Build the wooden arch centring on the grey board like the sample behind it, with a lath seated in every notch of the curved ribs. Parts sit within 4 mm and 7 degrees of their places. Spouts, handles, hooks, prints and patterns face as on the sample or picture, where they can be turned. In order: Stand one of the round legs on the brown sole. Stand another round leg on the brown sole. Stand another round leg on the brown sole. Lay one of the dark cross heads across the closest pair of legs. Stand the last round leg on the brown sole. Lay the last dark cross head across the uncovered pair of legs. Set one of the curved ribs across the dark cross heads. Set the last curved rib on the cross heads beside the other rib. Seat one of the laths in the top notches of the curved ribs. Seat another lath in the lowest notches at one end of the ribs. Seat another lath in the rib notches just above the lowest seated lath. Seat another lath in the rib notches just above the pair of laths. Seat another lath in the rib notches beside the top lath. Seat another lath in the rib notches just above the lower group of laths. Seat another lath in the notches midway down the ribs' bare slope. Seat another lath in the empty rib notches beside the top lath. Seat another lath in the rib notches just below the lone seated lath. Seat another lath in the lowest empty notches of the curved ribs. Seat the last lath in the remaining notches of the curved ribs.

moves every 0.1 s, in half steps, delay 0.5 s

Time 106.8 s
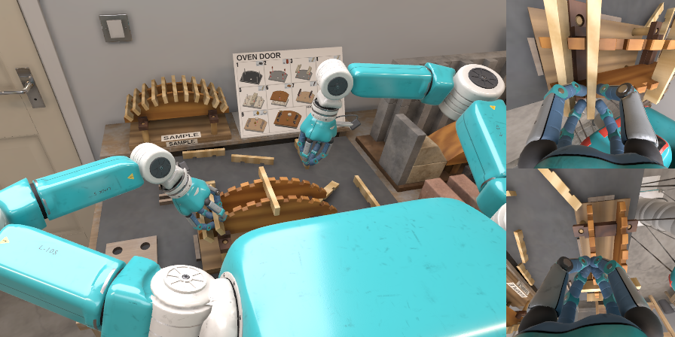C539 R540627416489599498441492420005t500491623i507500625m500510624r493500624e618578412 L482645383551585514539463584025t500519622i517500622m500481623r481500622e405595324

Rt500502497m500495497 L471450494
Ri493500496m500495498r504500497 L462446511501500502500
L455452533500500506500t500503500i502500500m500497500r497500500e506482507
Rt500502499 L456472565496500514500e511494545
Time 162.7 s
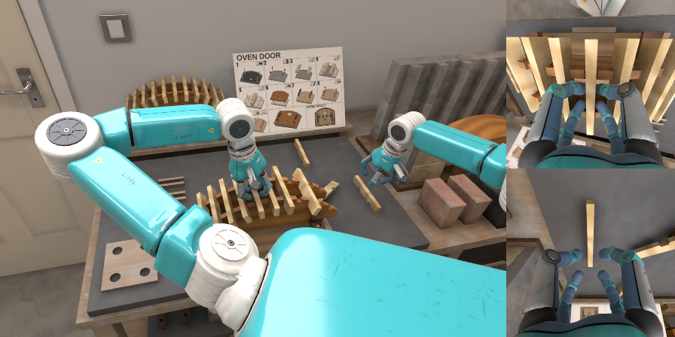C539 R598660439494597524415483549037t500475623i525500623m500525623r475500623e632600362 L505638398522597508451518415024t500519622i518500622m500482623r480500622e428583363

R509488464479500493500 L495466497
R509490460476500494500 L491452498t500501500i502500500m500497500r499500500
R510496464477500494500 L485454500t500503501i503500501m500496500r501500500
R507500473484500496500 L476466503t500503501i503500501m500496500r501500500
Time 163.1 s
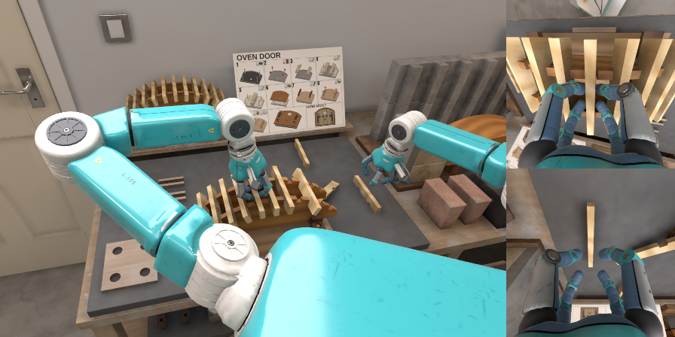C539 R598660438495597522415484550037t500475623i525500623m500525623r475500623e633599362 L505637398522597508451518415023t500518622i518500622m500482623r479500622e428583363

R501504483491500498500 L465478510t500503501i503500501
R502506491496500499500 L458488514
L469500509
L487506504
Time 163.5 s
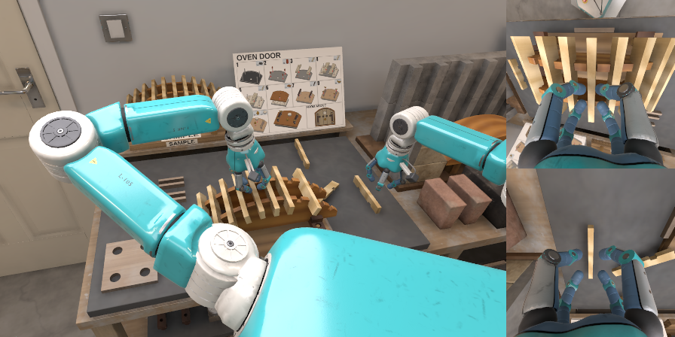C539 R600658430498600506414495551037t500475623i525500623m500525623r475500623e633598362 L504630397522597508451518414024t500519622i519500622m500481623r477500623e428581361

Lr499500500
hold
Lm500499500
hold
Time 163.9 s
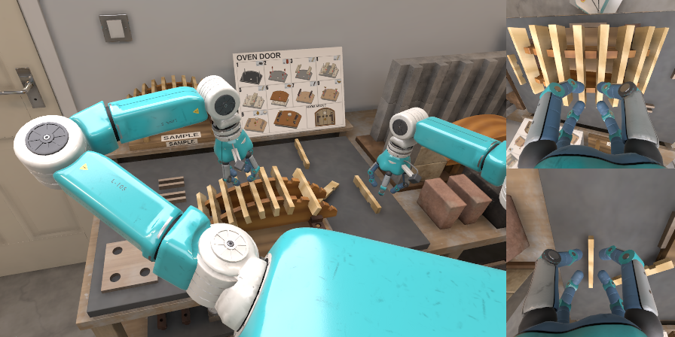C539 R601659427500600500414499551037t500475623i525500623m500525623r475500623e632599362 L497627400522597508451518414031t500522623i522500623m500478623r478500623e425580356

hold
R498506499
R498518499
R498538499502500499500
R499556498502500501500
R499560498e496530501
R499552498t500504500i496500500m500496500r504500500
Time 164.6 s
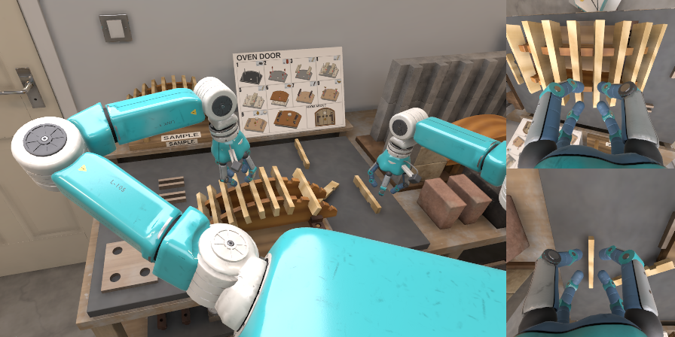C539 R601659428500600500414499551037t500475623i525500623m500525623r475500623e632599362 L496628400522597508451518415032t500522623i522500623m500477623r477500623e425581355

R498534501m500495500 L498498499
R499520498t500504500i495500500m500495500r504500500
R502508499t500504500i495500500m500495500r505500500
R499500498t500504500i495500500m500495500
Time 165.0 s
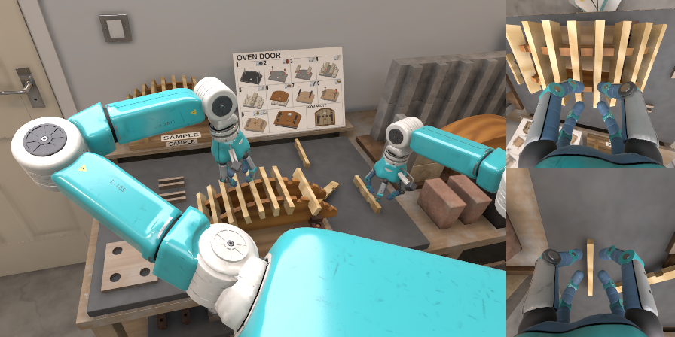C539 R601668427499600501414499551037t500475623i525500623m500525623r475500623e632604362 L496628400522597508451518415032t500522623i522500623m500477623r477500623e425581355

Rt500504500i495500500m500495500r505500500
Rt500504500i495500500m500494500r505500500
Rt500504500i495500500m500494500r505500500
Rt500505498i492500496m500491496r508500496
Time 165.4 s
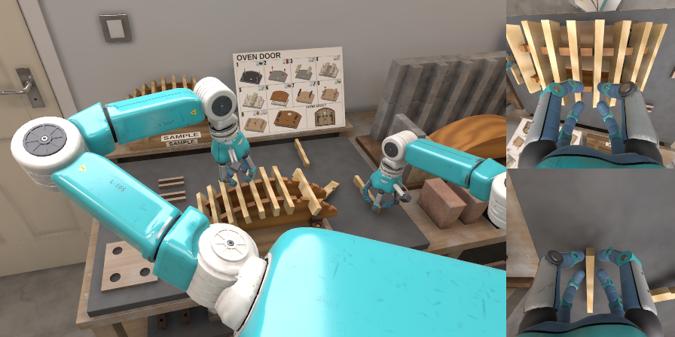C539 R601676428499600501414499551029t500479623i522500623m500521623r478500623e630608362 L496628400522597508451518415032t500522623i522500623m500477623r477500623e425581355

Rt500517490i475500484m500475483r524500484
R500492500t500526481i464500469m500464468r536500470
R499484498t500528477i462500465m500462463r538500465
R488466489t500527479i463500466m500462464r538500466
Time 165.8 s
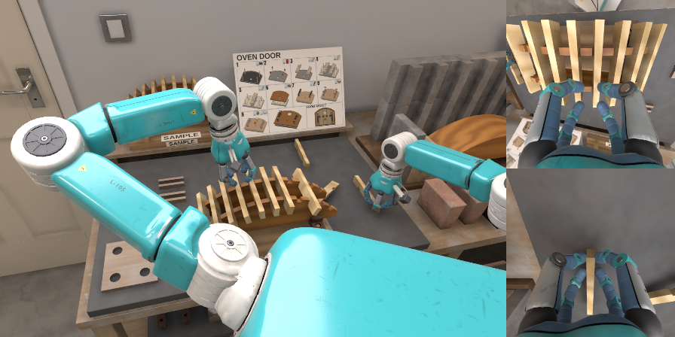C539 R600677428499600501414499551020t500483623i517500623m500516624r483500623e630609362 L496628400522597508451518415032t500522623i522500623m500477623r477500623e425581355

R477448479499500504500
R462436467498500513500t500526480
R448432457493500521500
R440432450493500525500e531466493
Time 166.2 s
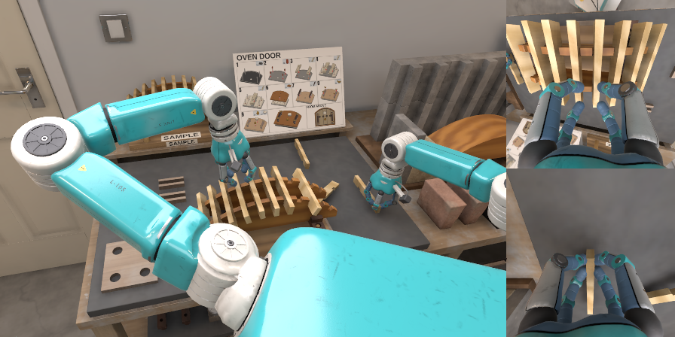C539 R601677428499600501414499551014t500486622i513500622m500513623r485500622e630608362 L496628400522597508451518415032t500522623i522500623m500477623r477500623e425581355

R438432449493500527500e527468494
R437434445493500527500e529476494
R434436444493500527500e521482494
R433440446491500527500e517486493
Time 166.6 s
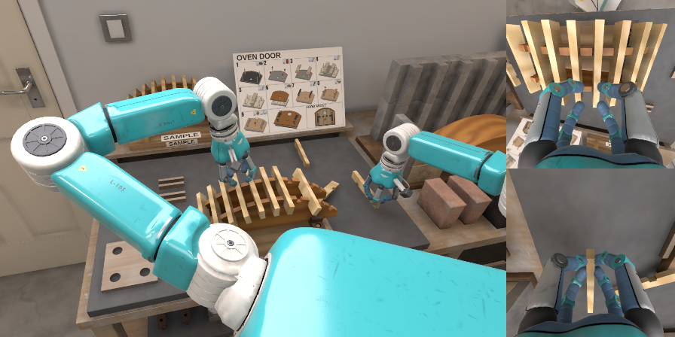C539 R596667424495600501414495551013t500487621i513500622m500513623r485500622e635602362 L496628400522597508451518415032t500522623i522500623m500477623r477500623e425581355

R433442446491500527500
R433446446493500527500
R435452448494500524500
R444466458495500518500
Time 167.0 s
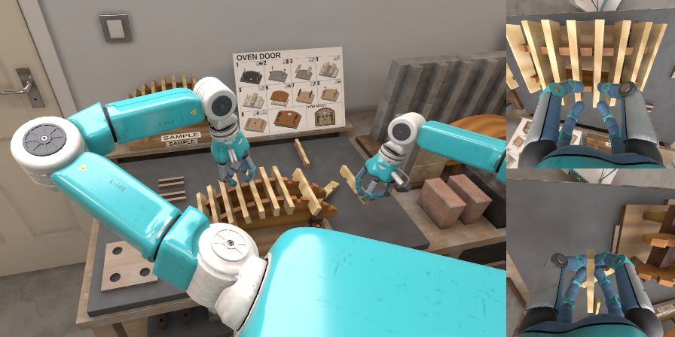C539 R582653413476597496417481552013t500487621i513500622m500513623r485500622e641596361 L496628400522597508451518415032t500522623i522500623m500477623r477500623e425580355

R458482468495500512500
R474496480498500507500
R487504491
R495504497
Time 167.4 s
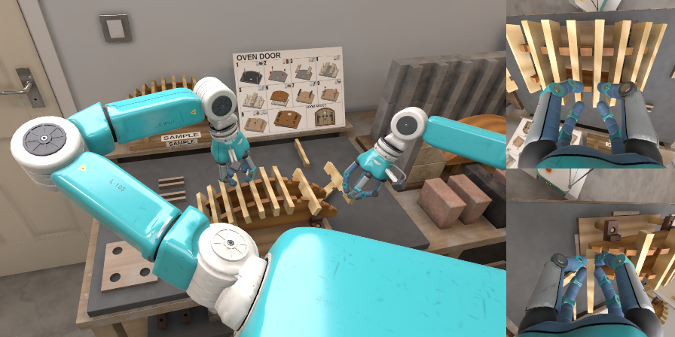C539 R567641402457590491422468553013t500487621i513500622m500513623r485500622e644593360 L496628400522597508451518415032t500522623i522500623m500477623r477500623e425580355

hold
hold
hold
hold
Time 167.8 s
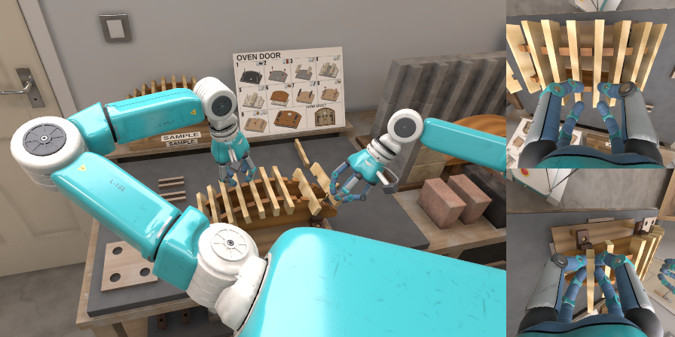C539 R557637395448585489425462554013t500487621i513500622m500513623r485500622e643594360 L496628400522597508451518415032t500522623i522500623m500477623r477500623e425580355

R498502499502500501500
R497508497503502503500
R493514498505502505500
R491518496506502507500
R488516495e504504499
R489514497e494500502
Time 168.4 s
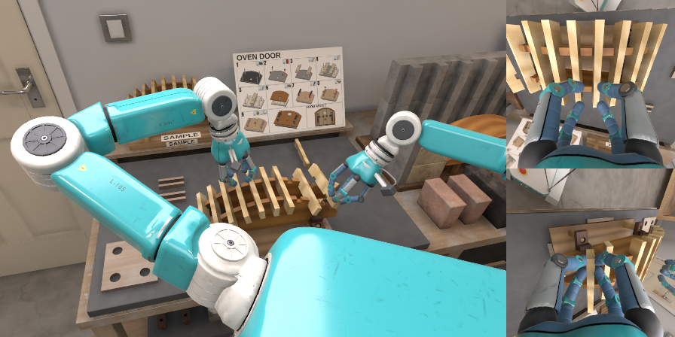C539 R556638395448585489425462554013t500487621i513500622m500513623r485500622e643595360 L496628400522597508451518415032t500522623i522500623m500477623r477500623e425580355

R488514495t500525481m500462463r538500465e492504502
R488514495e494510502
R493512496
R493508498t500520487i470500477m499468474r531500476
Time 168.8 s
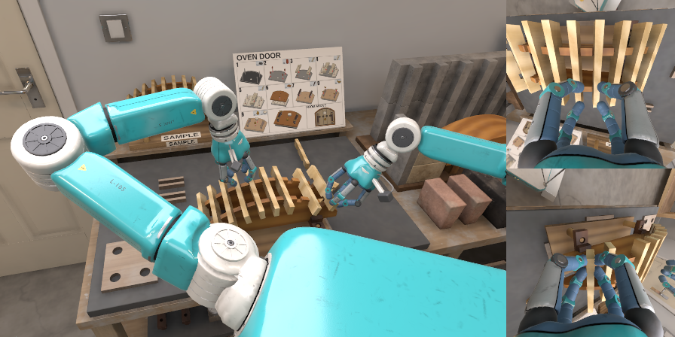C539 R555641394445583492427457554013t500487621i513500622m500513623r485500622e644597360 L496628400522597508451518415032t500522623i522500623m500477623r477500623e425580355

R498502499t500507496i488500494m500487493r512500494
Rt500499500i501500500m500501500r499500500
Rt500498500i502500500m500502500r498500500
R499498498t500498500i503500500m500503500r497500500
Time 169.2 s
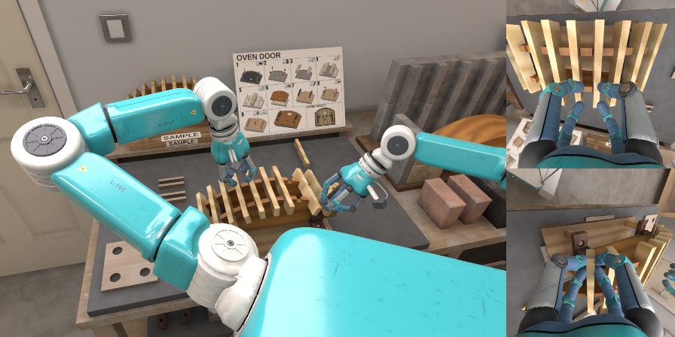C539 R553644394445583492428457554013t500487621i513500622m500513623r485500622e643598360 L496628400522597508451518415032t500522623i522500623m500477623r477500623e425580355

Rt500497500i503500500m500504500r496500500
Rt500494500i506500500m500507500r494500500
R499498498500502500500t500493501i507500501m500507500r495500501
Rt500497501i504500501m500504500r497500501
